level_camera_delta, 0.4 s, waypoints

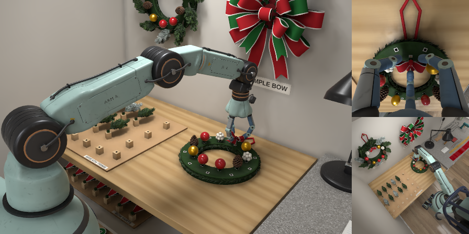R 244 618 1146, 2 100 2, 30 1 -95, 41, tips 0 -29 146, 24 14 146, -25 14 146. Base. Camera 690, 1 43 90, 100 -3 0

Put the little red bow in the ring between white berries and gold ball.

R497473498499500501499t500503501i497498501m503498501 B500500500
